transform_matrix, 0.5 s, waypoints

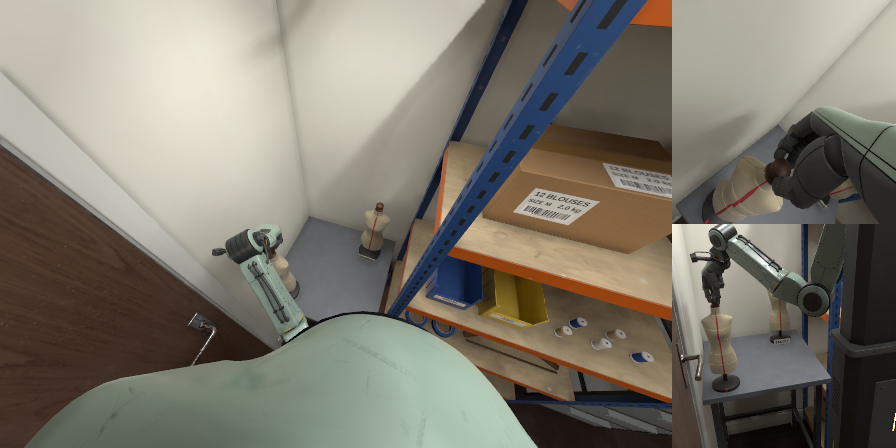R 404 400 382, 0 1 -100, 95 30 0, 20, tips 15 37 148, 31 76 149, 7 75 149, -13 52 68. Base. Head 21 52. Camera 98 26 1085, 57 22 -79, 36 -93 0
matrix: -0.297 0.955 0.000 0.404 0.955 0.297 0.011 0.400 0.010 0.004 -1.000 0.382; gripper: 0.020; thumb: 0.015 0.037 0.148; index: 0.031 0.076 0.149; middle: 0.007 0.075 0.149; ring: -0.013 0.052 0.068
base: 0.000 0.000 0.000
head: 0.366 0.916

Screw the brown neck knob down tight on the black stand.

matrix: -0.254 0.967 -0.004 0.404 0.967 0.254 0.001 0.399 0.002 -0.004 -1.000 0.381; gripper: 0.005; thumb: 0.025 0.057 0.142; index: 0.028 0.066 0.146; middle: 0.007 0.065 0.145
